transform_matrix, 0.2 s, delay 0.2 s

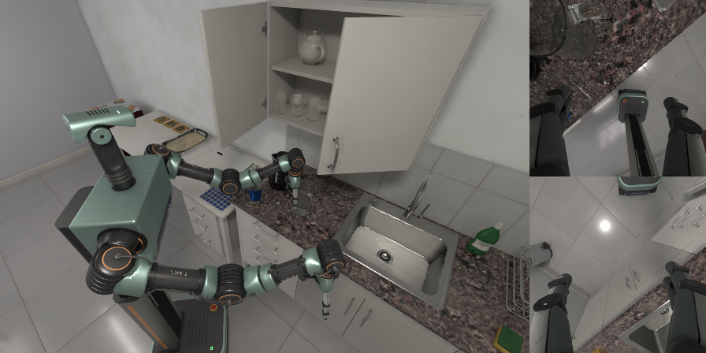R 657 -238 1162, 0 0 -100, 0 100 0, 126, tips 0 -75 146, 12 74 147, -12 74 147. L 657 238 1161, 0 0 -100, 0 -100 0, 126, tips 0 75 145, 12 -74 147, -12 -74 147. Camera 430 -591 2010, 8 76 -65, 99 -11 0
right matrix: -1.000 0.001 -0.002 0.657 0.001 1.000 0.000 -0.238 0.002 0.000 -1.000 1.162; gripper: 0.126; thumb: 0.000 -0.075 0.146; index: 0.012 0.074 0.147; middle: -0.012 0.074 0.147
left matrix: 1.000 0.000 -0.001 0.657 0.000 -1.000 0.000 0.238 -0.001 0.000 -1.000 1.161; gripper: 0.126; thumb: 0.000 0.075 0.145; index: 0.012 -0.074 0.147; middle: -0.012 -0.074 0.147

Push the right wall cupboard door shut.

right matrix: -1.000 0.001 -0.001 0.657 0.001 1.000 0.000 -0.238 0.001 0.000 -1.000 1.162
left matrix: 0.995 -0.034 0.091 0.670 -0.035 -0.999 0.009 0.191 0.091 -0.012 -0.996 1.156
